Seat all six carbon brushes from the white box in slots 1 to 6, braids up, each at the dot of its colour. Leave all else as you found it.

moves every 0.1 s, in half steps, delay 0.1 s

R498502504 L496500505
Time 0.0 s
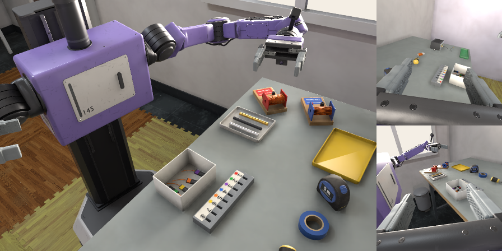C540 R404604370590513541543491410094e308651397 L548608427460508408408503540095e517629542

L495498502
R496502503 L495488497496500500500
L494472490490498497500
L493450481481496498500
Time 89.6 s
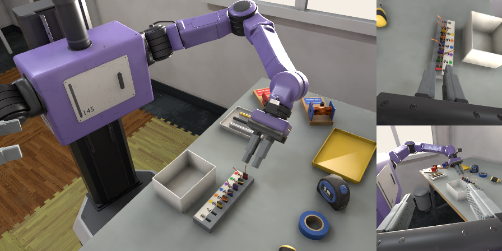C540 R404604370590513541543491410094e308651397 L528648384450564441424500565018e534600500

L494410546503494484540e486458529
L484414557503492475540
L478426556503492475536
L479442548504494478500
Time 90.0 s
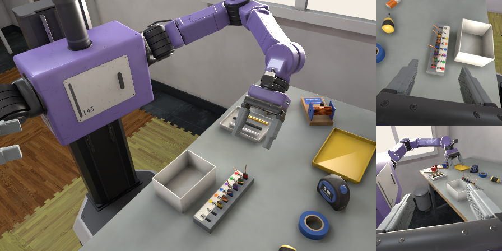C540 R404604370590513541543491410094e308651397 L527633391458568440422507562089e532595508

L487466531502496486500
hold
L496496509
hold
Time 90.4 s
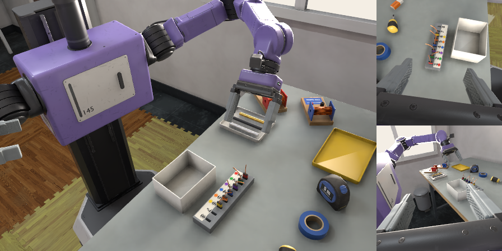C540 R404604370590513541543491410094e308651397 L526628396465572440421512561094e530593514

hold
hold
hold
hold
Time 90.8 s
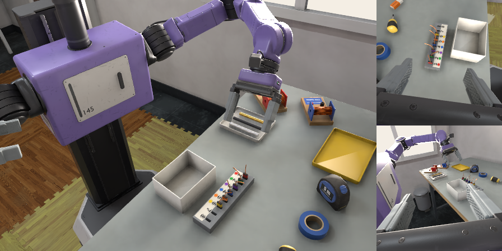C540 R404604370590513541543491410094e308651397 L525628396465572440421512561094e530593514

hold
hold
hold
hold
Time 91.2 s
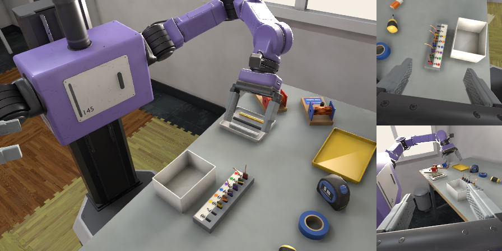C540 R404604370590513541543491410094e308651397 L525628396465572440421512561094e530593514

done
